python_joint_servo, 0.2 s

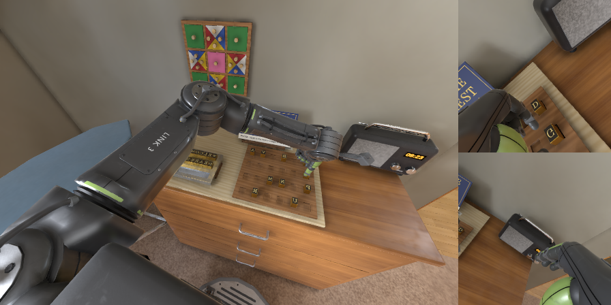R joints 117 67 -75 110 -92 96 -137, 436 -309 352, 0 0 -100, 100 0 0, 96, tips 15 -12 123, 21 106 124, 4 106 125, -13 107 122, -28 104 102. L joints 97 1 -110 79 63 -67 89, 555 -77 74, -1 0 -100, -100 -1 1, 17, tips 15 -25 124, 15 -69 126, 7 -44 74, -10 -40 66, -22 -39 59. Torso joints 406. Base. Head 24 45. Camera 98 29 533, 65 28 -71, 40 -92 0
right.servo_j([2.035, 1.165, -1.316, 1.921, -1.608, 1.678, -2.396])
right.gripper.move(0.096)
right.move_thumb(0.015, -0.012, 0.123)
right.move_index(0.021, 0.106, 0.124)
right.move_middle(0.004, 0.106, 0.125)
right.move_ring(-0.013, 0.107, 0.122)
right.move_little(-0.028, 0.104, 0.102)
left.servo_j([1.702, 0.018, -1.913, 1.375, 1.095, -1.173, 1.560])
left.gripper.move(0.017)
left.move_thumb(0.015, -0.025, 0.124)
left.move_index(0.015, -0.069, 0.126)
left.move_middle(0.007, -0.044, 0.074)
left.move_ring(-0.010, -0.040, 0.066)
left.move_little(-0.022, -0.039, 0.059)
torso.move(0.406)
base.move(0.000, 0.000, 0.000)
head.move(0.410, 0.784)

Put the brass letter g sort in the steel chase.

right.servo_j([2.033, 1.165, -1.317, 1.924, -1.609, 1.676, -2.394])
left.servo_j([1.648, -0.045, -1.872, 1.290, 1.061, -1.255, 1.606])
left.move_index(0.015, -0.068, 0.126)
left.move_little(-0.021, -0.039, 0.059)
torso.move(0.407)
